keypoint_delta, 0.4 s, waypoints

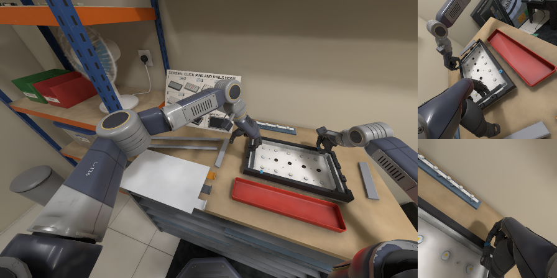R 503 470 438, 3 100 7, 33 -7 94, 2, tips 17 34 106, 19 57 108, 6 44 66, -10 42 59, -21 40 54. L 135 403 401, -12 98 18, -95 -17 26, 70, tips 14 -4 125, 23 -89 125, 6 -89 125, -10 -40 66, -22 -39 60. Base. Camera 512, 0 68 73, 100 0 0

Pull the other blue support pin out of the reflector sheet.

R500500500498500494502499506t501494501i500505500m500500500r500500499l500500500 L500500500t500500500i500500500m500500500r500500500l500500500 B500500500
